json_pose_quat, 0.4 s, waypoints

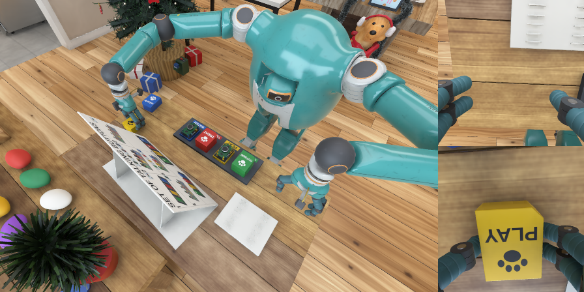R 570 -373 29, 1 1 -100, -13 99 1, 53, tips 0 -35 145, 12 35 146, -12 35 147. L 426 301 133, 0 0 -100, 13 -99 0, 80, tips 0 49 146, 12 -48 146, -12 -48 147. Base. Camera 757 289 711, -43 -39 -82, -70 71 4
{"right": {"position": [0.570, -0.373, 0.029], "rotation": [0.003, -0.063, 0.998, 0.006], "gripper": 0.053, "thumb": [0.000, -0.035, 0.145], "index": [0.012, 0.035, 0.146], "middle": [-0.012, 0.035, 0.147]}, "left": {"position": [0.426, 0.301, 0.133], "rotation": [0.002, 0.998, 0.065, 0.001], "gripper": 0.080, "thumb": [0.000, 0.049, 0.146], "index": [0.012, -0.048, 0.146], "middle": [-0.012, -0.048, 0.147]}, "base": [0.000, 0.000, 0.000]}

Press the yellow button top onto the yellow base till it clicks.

{"right": {"position": [0.569, -0.372, 0.054], "gripper": 0.037, "thumb": [0.000, -0.006, 0.137], "index": [0.012, 0.012, 0.141], "middle": [-0.012, 0.012, 0.141]}, "left": {"thumb": [0.000, 0.049, 0.145]}}
